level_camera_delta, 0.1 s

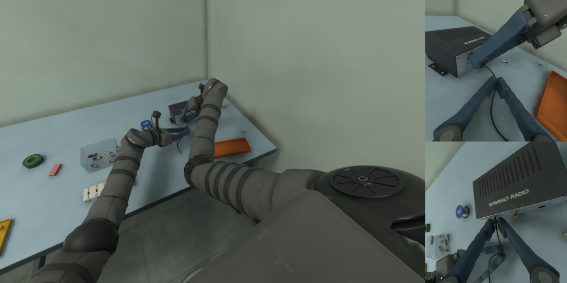R -141 529 658, -61 75 25, 77 50 39, 7. L -127 550 594, 62 40 67, 77 -14 -63, 0. Camera 577, 0 72 69, 100 0 0

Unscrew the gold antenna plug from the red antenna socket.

R499499499519499463508 L500500500500500500501
